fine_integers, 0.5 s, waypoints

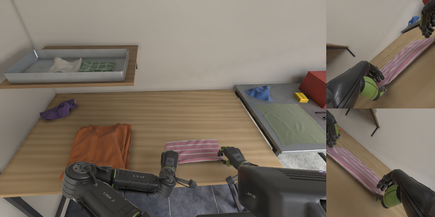R 440 -105 29, 47 11 -88, 85 19 48, 14, tips 15 33 124, 21 62 125, 4 62 125, -13 61 121, -28 63 109. L 436 138 25, 47 -11 -88, -85 19 -48, 17, tips 15 -31 124, 21 -62 125, 4 -63 125, -13 -62 121, -27 -63 109. Base. Camera -46 230 777, 76 -6 -65, -6 -100 1
44005,-10467,2889,17316,21715,5605,1417,1484,3260,12411,2132,6170,12548,421,6183,12534,-1271,6124,12142,-2761,6254,10924,43572,13822,2541,-17326,21662,-5578,1692,1473,-3060,12418,2111,-6229,12531,382,-6275,12492,-1266,-6227,12129,-2715,-6343,10922,0,0,0

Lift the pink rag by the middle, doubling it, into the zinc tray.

43509,-10587,3768,17432,22256,5155,3120,1483,2343,12436,2126,6968,12542,419,6979,12521,-1272,7068,12141,-2778,7250,10928,43023,13927,3396,-17414,22172,-5059,3086,1474,-2391,12411,2121,-6989,12530,386,-6986,12492,-1267,-7029,12130,-2714,-7302,10930,9,1,1
